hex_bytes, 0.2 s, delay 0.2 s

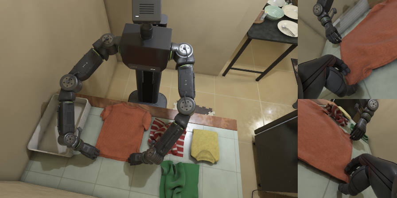R -308 1028 178, 2 100 -1, 92 -2 -40, 32, tips 12 17 104, 18 62 105, 3 62 105, -10 62 102, -24 63 92. L -51 1029 138, -3 100 0, 100 3 0, 32, tips 13 -16 104, 17 -61 105, 4 -62 105, -10 -62 102, -23 -64 92. Base. Camera 1909, 2 89 46, 100 -2 0

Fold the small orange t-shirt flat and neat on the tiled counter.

80B7FE8258127ED81C99E80080080080080080080080080080080080080080080081080682D800800800982800800800800800800800800800800800800800800800800800800
